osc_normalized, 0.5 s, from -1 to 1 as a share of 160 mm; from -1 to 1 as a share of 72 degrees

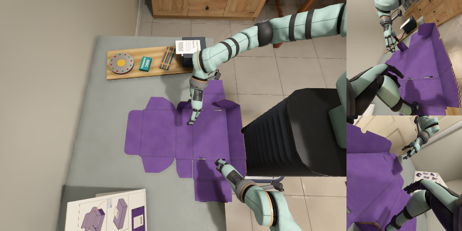R 529 -70 895, 28 12 -95, -3 99 12, 81, tips 13 -11 103, 18 88 105, 3 90 105. L 409 158 891, 0 1 -100, -64 77 0, 43, tips 13 -1 100, 13 -78 100, 5 -36 62. Base. Camera 592 174 1533, 1 -33 -94, -100 -2 0

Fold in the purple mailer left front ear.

[-0.262, 0.085, -0.186, -0.048, 0.072, -0.012, -0.83, -0.001, 0.039, 0.008, -0.002, -0.051, 0.010, -0.001, -0.048, 0.001, -0.198, 0.093, -0.093, -0.082, -0.122, 0.208, -0.07, 0.000, 0.000, 0.000, 0.000, 0.000, 0.000, 0.000, 0.000, 0.000, 0.000, 0.000, 0.000]
